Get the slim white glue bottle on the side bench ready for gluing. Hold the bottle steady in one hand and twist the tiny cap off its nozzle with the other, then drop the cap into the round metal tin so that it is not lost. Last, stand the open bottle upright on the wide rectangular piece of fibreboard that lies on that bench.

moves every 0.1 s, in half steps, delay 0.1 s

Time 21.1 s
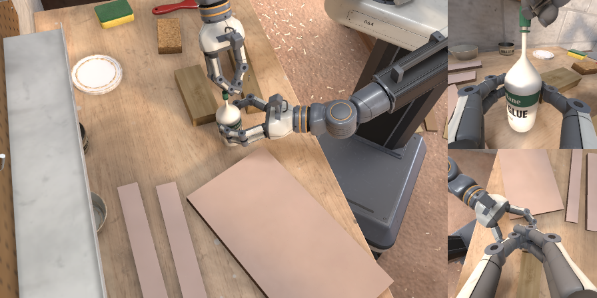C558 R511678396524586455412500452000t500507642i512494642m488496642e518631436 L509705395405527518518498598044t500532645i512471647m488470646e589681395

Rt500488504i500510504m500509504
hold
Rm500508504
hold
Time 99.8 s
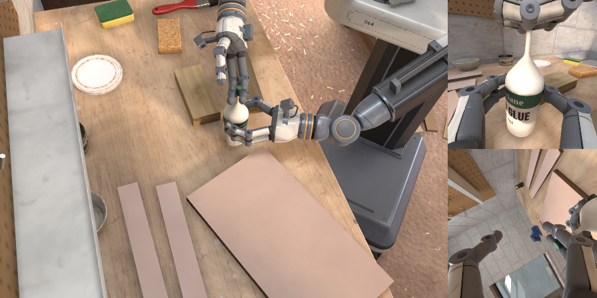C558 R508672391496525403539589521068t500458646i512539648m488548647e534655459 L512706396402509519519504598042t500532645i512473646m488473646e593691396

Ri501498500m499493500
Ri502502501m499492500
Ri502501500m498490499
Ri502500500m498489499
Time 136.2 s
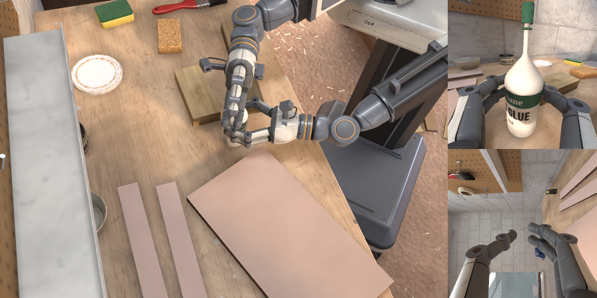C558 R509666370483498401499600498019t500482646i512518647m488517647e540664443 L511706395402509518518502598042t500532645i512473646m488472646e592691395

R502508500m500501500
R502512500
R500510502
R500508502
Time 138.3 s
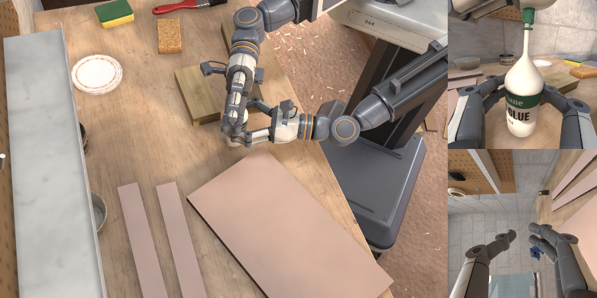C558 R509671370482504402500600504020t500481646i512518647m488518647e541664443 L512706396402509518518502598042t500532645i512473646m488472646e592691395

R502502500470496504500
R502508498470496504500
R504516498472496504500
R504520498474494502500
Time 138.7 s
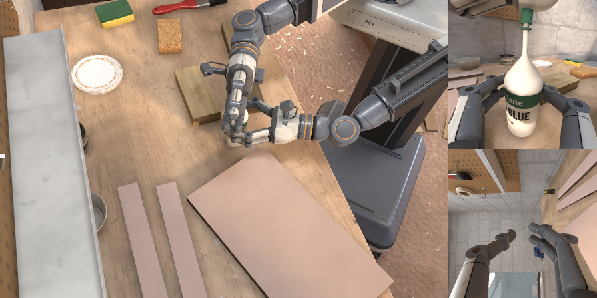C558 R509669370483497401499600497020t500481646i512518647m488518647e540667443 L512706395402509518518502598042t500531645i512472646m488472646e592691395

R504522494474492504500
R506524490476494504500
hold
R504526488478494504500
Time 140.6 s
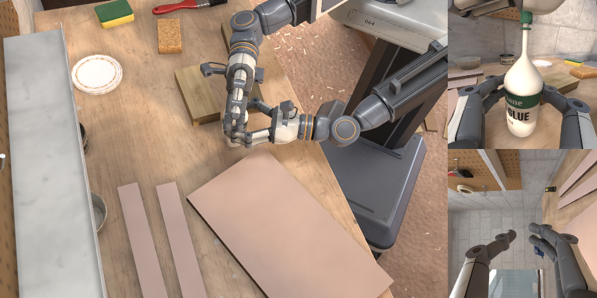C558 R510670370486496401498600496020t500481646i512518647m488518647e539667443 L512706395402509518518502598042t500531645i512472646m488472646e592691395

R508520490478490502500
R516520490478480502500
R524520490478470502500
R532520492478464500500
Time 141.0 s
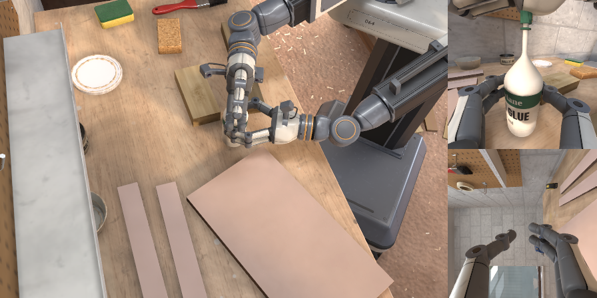C558 R511670370491496400499600496020t500481646i512518647m488518647e538668443 L512706395402509518518502598042t500531645i512472646m488472646e592691395

R534520494478462500500
R532518496476462498500
R530518498476466498500 Lt500469489m500525491
R524518498476474496500
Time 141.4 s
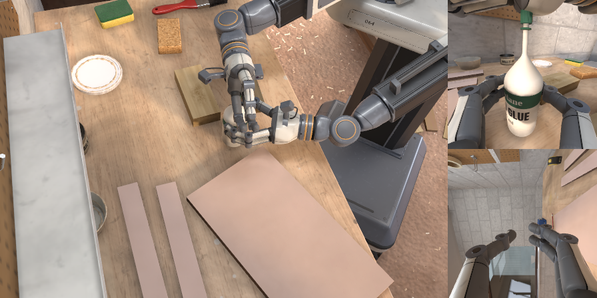C558 R518670371518497402500600497020t500481646i512518647m488518647e528668442 L512706395402509518518502598042t500531645i512472646m488472646e592691395

R518518496476482494500
R510518494478488494500
hold
R504518494
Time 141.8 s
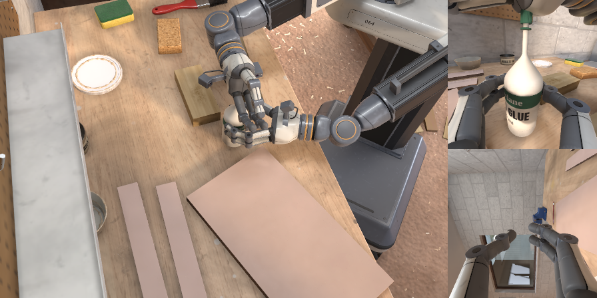C558 R521670371527497404499600497020t500481646i512518647m488518647e526668441 L512706395402509518518502598042t500531645i512472646m488472646e593691395

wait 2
R504518492
R506520492478496490500
R506520494476494490500
R506520494
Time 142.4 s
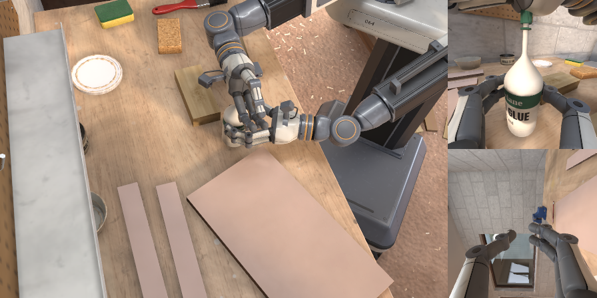C558 R521670371528497404499600496020t500481646i512518647m488518647e526668441 L512706395402509517518502598042t500531645i512472646m488472646e593691395

R506522494476496490500
R506522492476494490500
R506524492
R506524494474494488500
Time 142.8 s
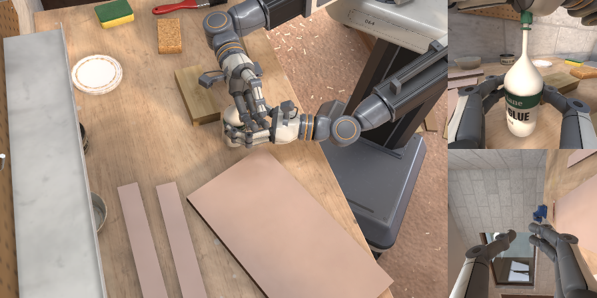C558 R522670371530497405498600496020t500481646i512518647m488518647e525668441 L512706395402509517518502598042t500531645i512472646m488472646e592691395

R508524494474494488500
R506524494474494488500
R506524492
hold
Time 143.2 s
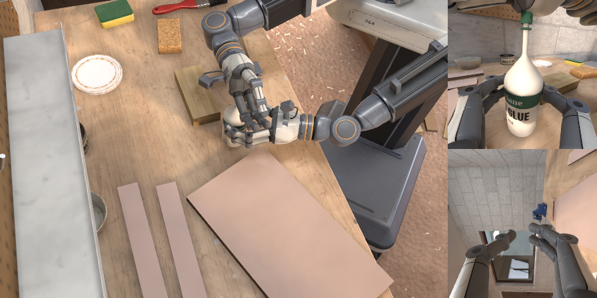C558 R522670372532497405498600496020t500481646i512518647m488518647e524668441 L512706395402509517518502598042t500531645i512472646m488472646e592691395

R506524492474496488500
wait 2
R510524496474490486500
R516524498474482486500
R522524502474472486500
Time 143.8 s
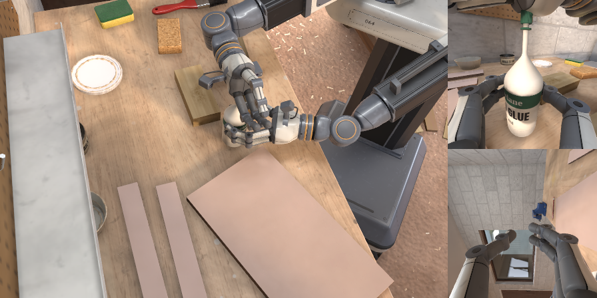C558 R523670372534497406498600496020t500481646i512518647m488518647e524668440 L512706395402509517518502598042t500531645i512472646m488472646e592691395

R528524506474466486500
R528524508474464484500
R528526510476464484500
R526526510476468482500
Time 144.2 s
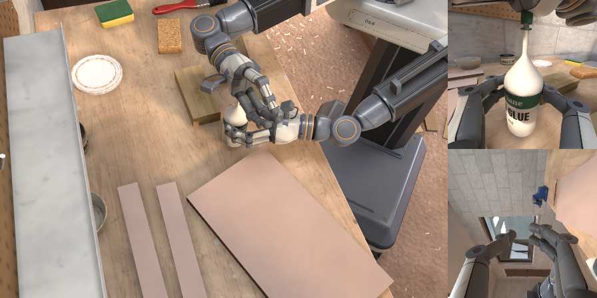C558 R528670374552497415499600497020t500481646i512518647m488518647e518668437 L512706395402509517518502598042t500531645i512472646m488472646e593691395

R522524508476472480500
R516524506478478480500 L496500502
R512524502478484478500
hold
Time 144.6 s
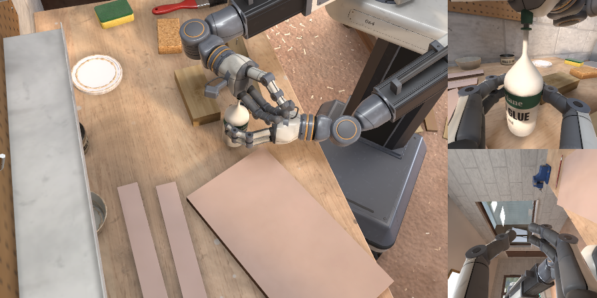C558 R532670377568498426499600497020t500481646i512518647m488518647e512668433 L512706395402509517518502598042t500531645i512472646m488472646e593691395

hold
hold
R506520494484498480500
R506514494488498484500
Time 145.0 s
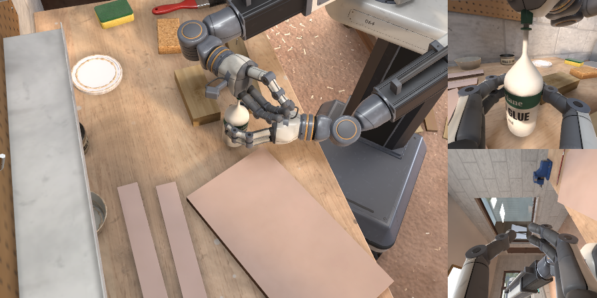C558 R532670378569498428499600496020t500481646i512518647m488518647e512668433 L512706395402509517518502598042t500531645i512472646m488472646e593691395

R504506494490498486500
R504500496492498488500
R506494496496498492500
R506488498498498496500
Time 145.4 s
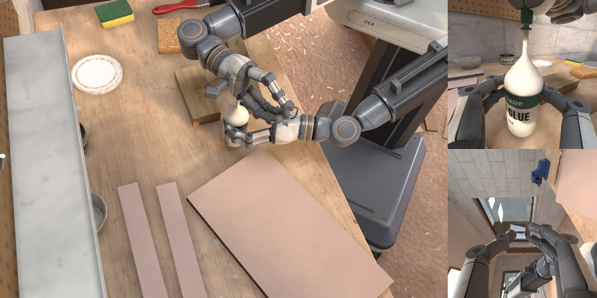C558 R532670377569500428498600498020t500481646i512518647m488518647e512667433 L512706395402509518518502598042t500531645i512472646m488472646e593691395

R502482500500500496500
R496478504502502492500
R486474510508502488500
R476474518510504486500
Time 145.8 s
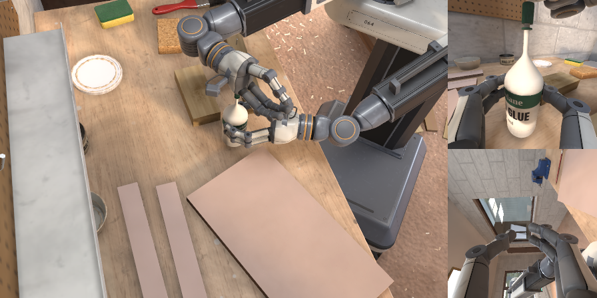C558 R532667378569500428501600501020t500481646i512518647m488518647e512663434 L511706395402509518518502598042t500532645i512473646m488472646e593691395

R464478526512504486500
R456486533514504486500
R450494533514504484500
R450500533514504484500
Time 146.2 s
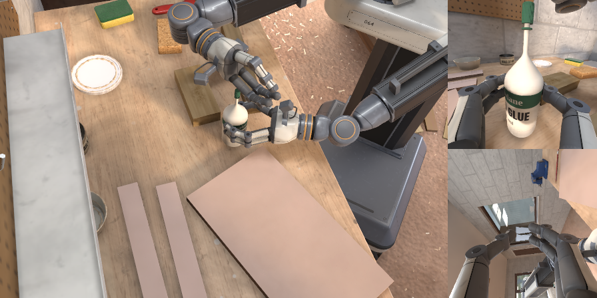C558 R525663382567500426510599509020t500481646i512518647m488518647e507661438 L511706395402509518518502598042t500532645i512473646m488472646e593691395

R458504531514504486500
R468506524512504488500
R478506516510504490500
R488506508508502492500
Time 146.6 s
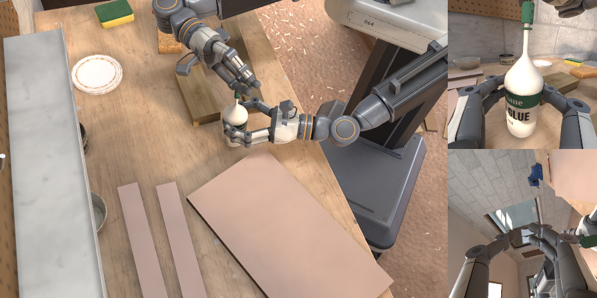C558 R516664389565499424521596517020t500481646i512518647m488518647e500662444 L511706395402509518518502598042t500532645i512473646m488472646e593691395

R496504504506502494500
R498502502
R500500502502500500500
hold
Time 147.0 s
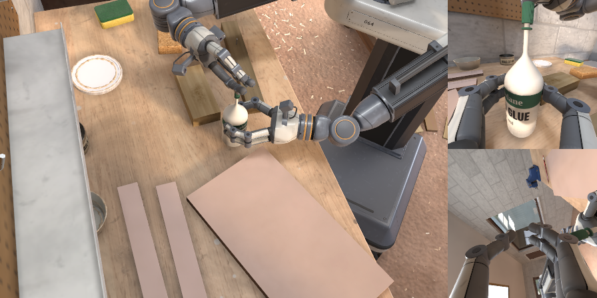C558 R514665390564500423526594521020t500481646i512518647m488518647e499663446 L511706395402509518518502598042t500531645i512473646m488472646e593691395

R502498500500500500500
hold
R502498500500502500500
R498494500498510498500
R492492498494522494500
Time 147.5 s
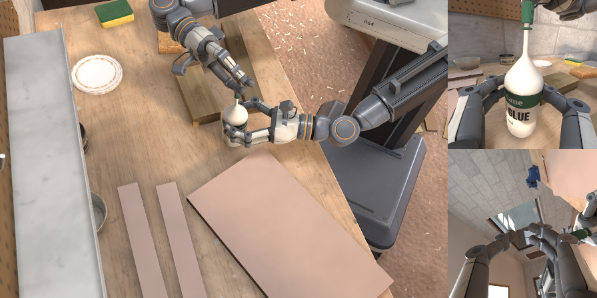C558 R514665390563500422527594521020t500481646i512518647m488518647e500663446 L511706395402509518518502598042t500531645i512473646m488472646e593691395

R488488492490536492500
R488486488486546490500
R488486488484554488500
R488488488484558486500
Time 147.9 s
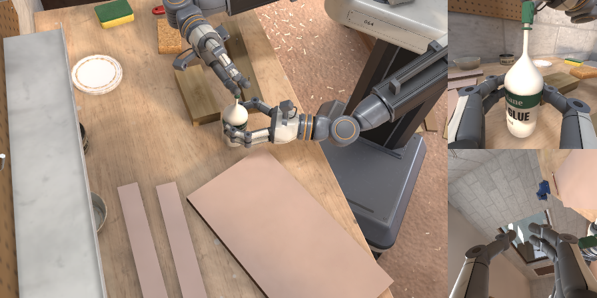C558 R510663388539489409536593505020t500481646i512518647m488518647e512666452 L511706395402509518518502598042t500531645i512473646m488472646e593691395

R490494488484558486500
R490496488484556486500
R490502494486552488500
R494506498488544488500
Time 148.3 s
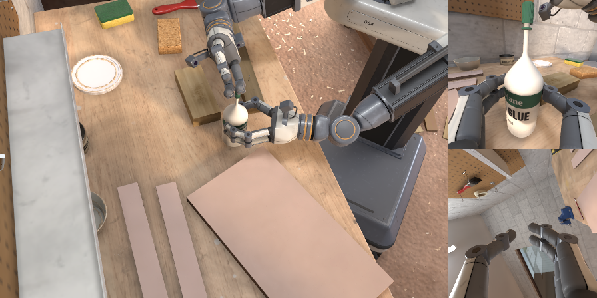C558 R507661385504477403541589481020t500481646i512518647m488518647e528670454 L511706395402509518518502598042t500531645i512473646m488472646e593691395

R498510500494528494500
R502510498
R502508498500502500500
R502504498
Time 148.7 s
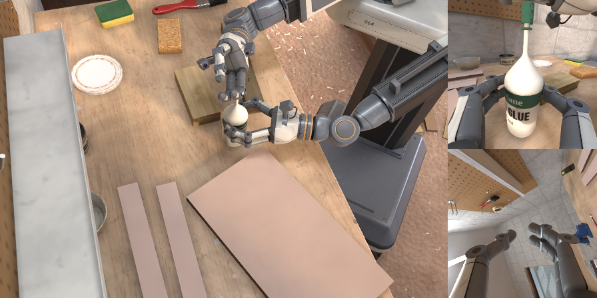C558 R505664385482472406540586467020t500481646i512518647m488518647e539674453 L511706395402509518518502598042t500531645i512473646m488472646e593691395

hold
hold
hold
R502504500
R502508500
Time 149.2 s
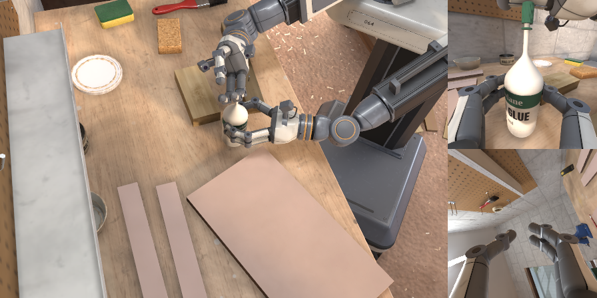C558 R505664385482472406540586467020t500481646i512518647m488518647e539674452 L511706395402509518518502598042t500531645i512473646m488472646e593691395

R502510500
R502510502
R502508502
R502506500
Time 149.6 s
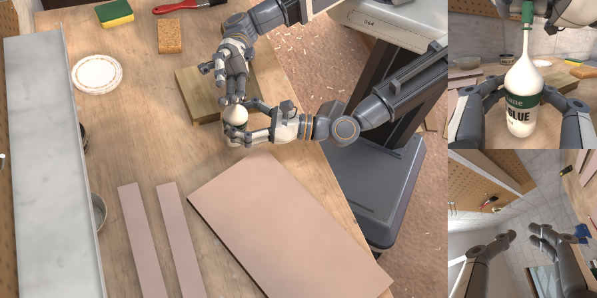C558 R505667385482472406540586467020t500481646i512518647m488518647e539676452 L512706395402509518518502598042t500531645i512473646m488472646e593691395

R502504500
R500506500
hold
R500506500
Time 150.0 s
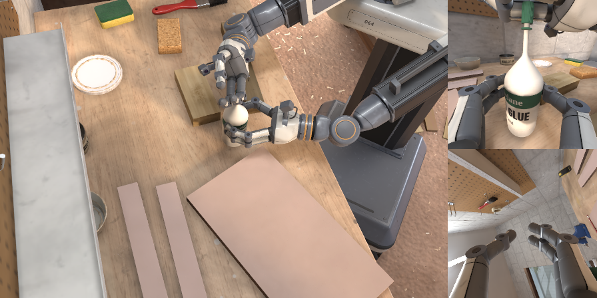C558 R505667385482473406541585467019t500481646i512518647m488516647e538676452 L512706395402509518518502598042t500531645i512473646m488472646e592691395

Rm500503500
Rm500504500
Ri500501500
hold
Rm500506501
hold
R500506502m500506501
R500508502m500506501
R500510502
Rm500507501
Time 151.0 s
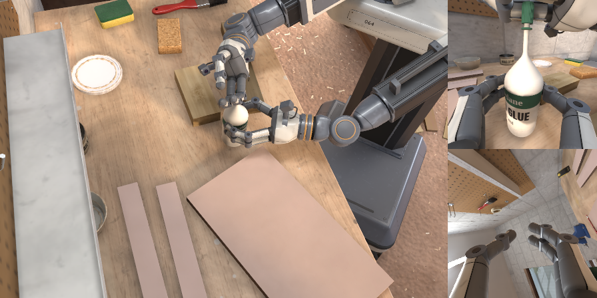C558 R506667385481473405541585468019t500481646i512518647m488517647e539676452 L512706395402509518518502598042t500531645i512473646m488472646e592691395

R500514500
Rm500507500
R500516502
R500516502
Rm500509501
Rm500510501
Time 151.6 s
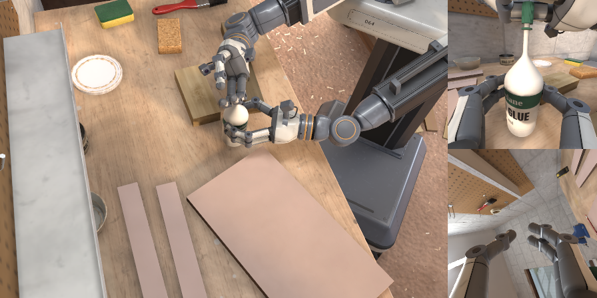C558 R506668385481475405542585469018t500481646i512518647m488515646e539676452 L512706396402509518518502598042t500531645i512473646m488472646e592691395

hold
Rm500511502
Ri500501500
Rm500512502
R500518502m500511501
Ri500502500
Rm500511500
Rm500512500
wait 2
R500520500m500513501
R500522500
R500522500494498506500
R500524502m500514501
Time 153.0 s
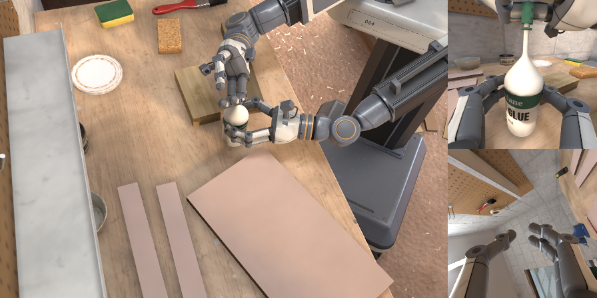C558 R506668385481475405542585469019t500481646i512518647m488517646e539675452 L512706396402509518518502598042t500531645i512473646m488472646e592691395

R500524500494494506500i500501500
R502526500494492508500
R502526500494490508500
R504528500492486508500m500515502
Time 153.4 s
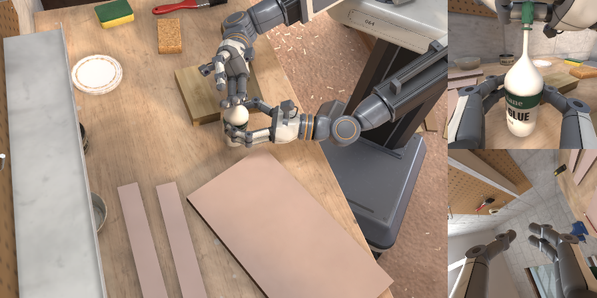C558 R506668384484476404544585471019t500481646i512518646m488516646e537675452 L512706396402509518518502598042t500531645i512473646m488472646e592691395

R504528498492484508500m500516502
R504528498492484508500
R506528498492484508500m500517501
R504528500490484508500
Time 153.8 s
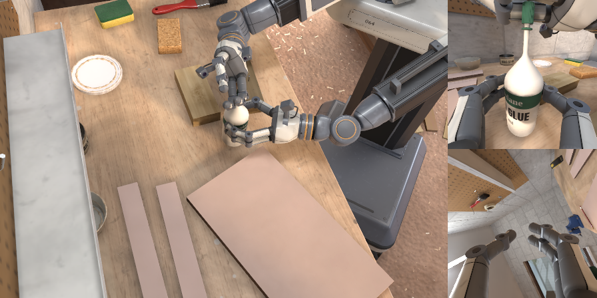C558 R507668384493476403547585476019t500481646i512519646m488516647e533676452 L512706396402509518518502598042t500531645i512473646m488472646e593691395

R502528500490486508500i500500501
R502528500i500499500m500518500
R500528500490496508500
hold
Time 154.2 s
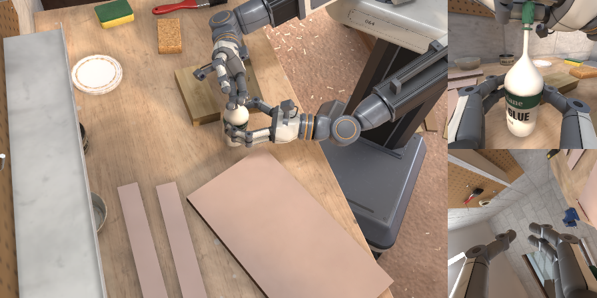C558 R508668383501476403549585480019t500481646i512519647m488516647e530676452 L512706396402509518518502598042t500531645i512473646m488472646e593691395

Rm500520501
Rm500521501
R500528500490498506500
R502526500490492506500m500522501
R504526500488484506500m500522501
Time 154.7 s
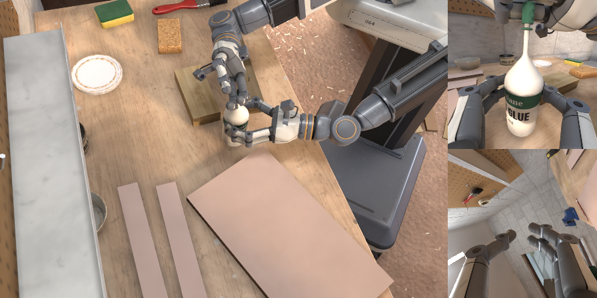C558 R508668383501477403549585480018t500481646i512518647m488515646e530676452 L512706396402509518518502598042t500531645i512473646m488472646e593691395

R506528498488476506500m500522501
R510528498490472506500
R512528498490468506500
R512528500488464506500
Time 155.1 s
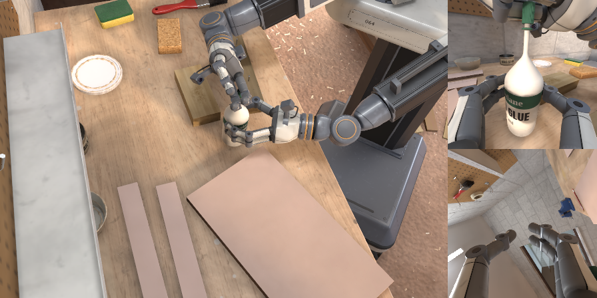C558 R511668383518477404552585489020t500481646i512518647m488518647e521676449 L512706396402509518518503598042t500532645i512473646m488472646e593691395

R512528500486462504500
R512528502488462504500i500501500
R512528502488462502500
R512528504486462502500
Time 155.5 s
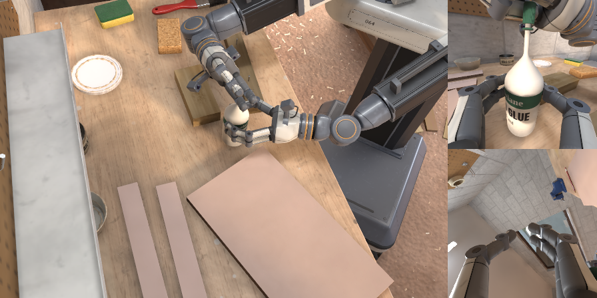C558 R514668382539477411553585501020t500481646i512518647m488519647e513677446 L512706396402509518518503598042t500532645i512473646m488472646e593691395

R510528504486466500500
R508528504488470500500
R504528504486476500500m500518500
R500528506486484498500m500517500
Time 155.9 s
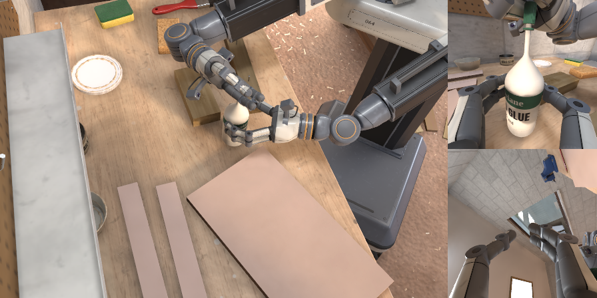C558 R518668383560477423551585514021t500481646i512518647m488520647e503677439 L512706396402509518518503598042t500532645i512473646m488473646e592691396

R498528506486490498500m500516500
hold
Rm500516501
Rm500515501
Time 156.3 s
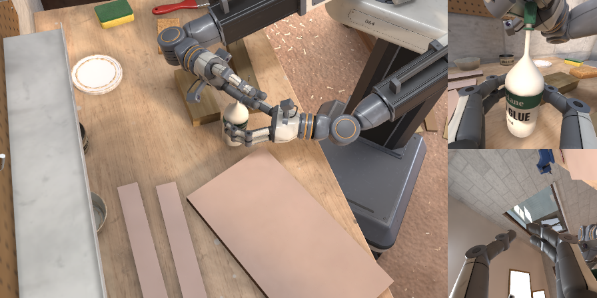C558 R519668383565478427549586517021t500481646i512518647m488520647e502677437 L512706396402509518518503598042t500532645i512474646m488473646e592691396

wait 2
R494522502m500513500
R494514502
R494506502m500512500
R496496504
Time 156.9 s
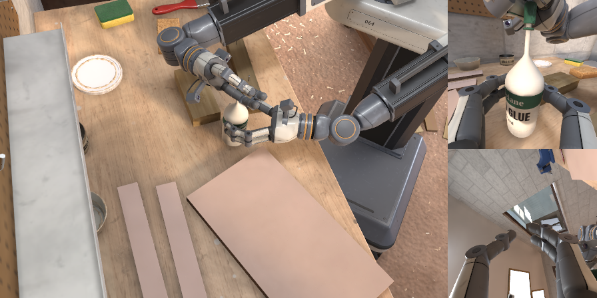C558 R518667383565477427549586516023t500481646i512518647m488523647e501677437 L512706396402509518518503598042t500532645i512474646m488473646e592691396

R498488504m500508500
R498482502492502496500m500504500
R494484498496516496500m500496500
R490488496502532498500m500490500
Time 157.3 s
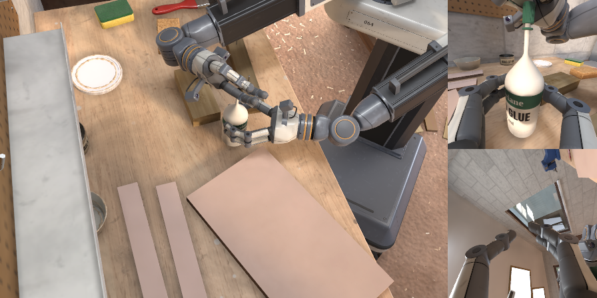C558 R517665383563473427550585512026t500481646i512518647m488531647e501676437 L511706395402509518518502598042t500532645i512473646m488473646e593691395

R484494496506548498500m500489500
R478498498508562498500m500491499
R474502500508568498500
R474500502510568498500
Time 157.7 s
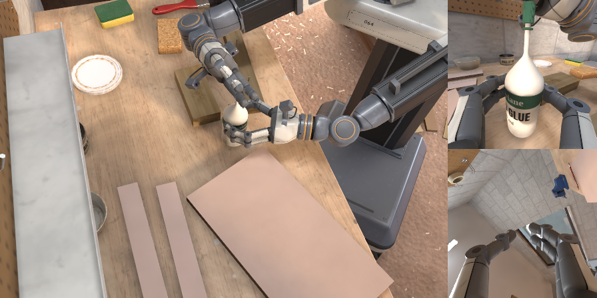C558 R512664382532476408553584496021t500481646i512519647m488520647e513674446 L511706395402509518518502598042t500532645i512473646m488473646e593691395

R476500504510564498500m500499500
R480500506508556498500
R486502506506542500500
R492502506504528500500 Lt500468487i500526491
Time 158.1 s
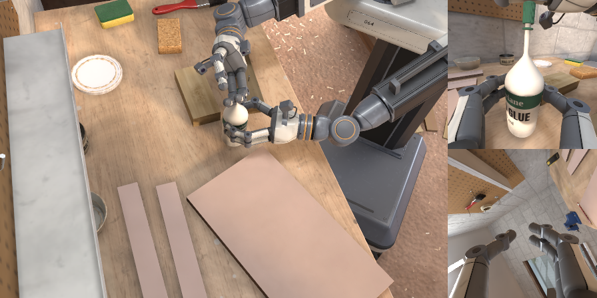C558 R506665383491481402549584479020t500481646i512519647m488518647e533671452 L511706395402509518518502598042t500532645i512473646m488473646e592691395

R496500504502514500500
hold
R502498500500502500500
hold
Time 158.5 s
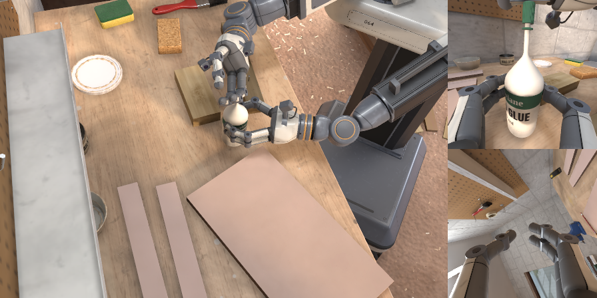C558 R505665383482482403547585476020t500481646i512519647m488518647e539670453 L511706395402509518518502598041t500532645i512473646m488473646e592691395

hold
Ri500491500m500511500
Ri500481494m500519502
Rm500519502
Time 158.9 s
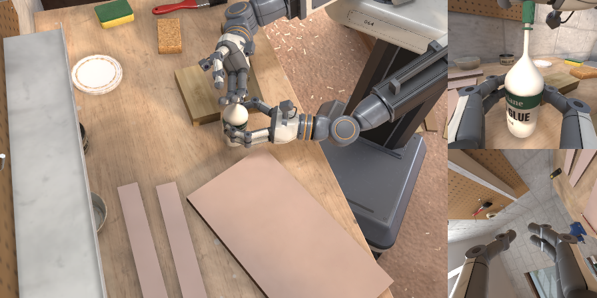C558 R505665383481482403547585475021t500481646i512511646m488526647e539670453 L511706395402509518518502598041t500532645i512473646m488473646e592691395

Rm500519500
Rm500516499
Ri500498499m500512498
hold
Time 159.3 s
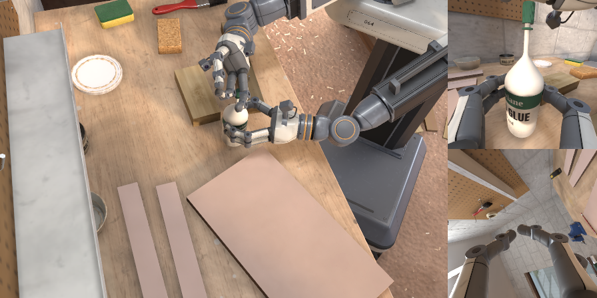C558 R505665383481482403547585475025t500481646i512500641m488547647e539670453 L511706395402509518518502598041t500532645i512473646m488473646e592691395

hold
hold
R504502500
R504508500500502500500
R502510500
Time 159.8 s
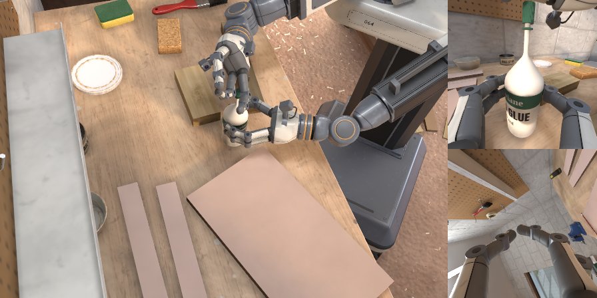C558 R505665383481482403547585475026t500481646i512499641m488549647e539670453 L511706395402509518518502598041t500532645i512473646m488473646e592691395

R500508500500504500500
R500508500500504500500
R502506500
R500504502500502500500
